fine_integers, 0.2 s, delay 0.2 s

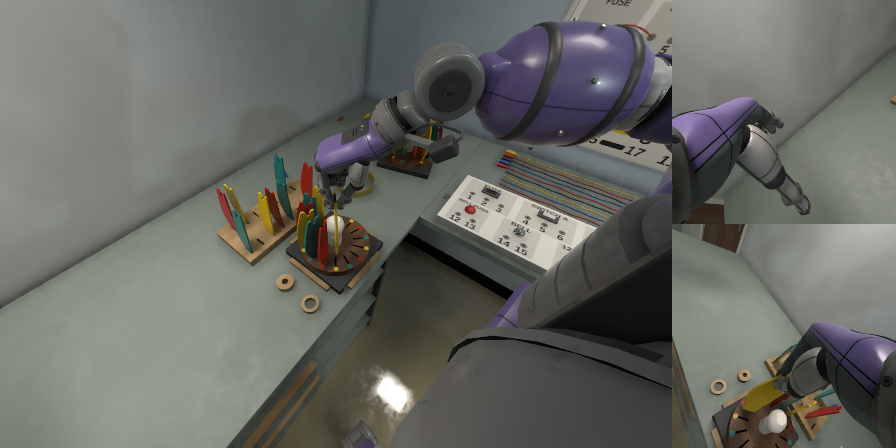R 344 -249 257, 6 7 -100, 71 70 9, 0, tips 15 41 124, 17 53 126, 7 45 63, -10 43 56. L 448 271 411, 0 0 -100, -100 0 0, 96, tips 15 12 123, 21 -106 124, 4 -106 125, -13 -107 122. Base. Head -41 49. Camera 114 -51 557, 49 -42 -76, -65 -76 0
34389,-24926,25742,12015,28659,1391,0,1510,4083,12406,1735,5344,12592,665,4482,6300,-1005,4302,5577,44791,27054,41126,22201,-22224,6,9600,1506,1203,12307,2108,-10568,12423,400,-10621,12529,-1251,-10690,12154,0,0,0,-7105,8629

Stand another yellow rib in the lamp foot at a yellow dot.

34372,-24956,22341,12034,28627,1395,0,1876,6271,11490,2118,3099,11449,666,4491,6302,-1004,4311,5580,44781,27061,41188,22204,-22229,16,9600,1506,1203,12307,2108,-10568,12423,400,-10622,12529,-1251,-10690,12154,-12,-17,-1,-7103,8628
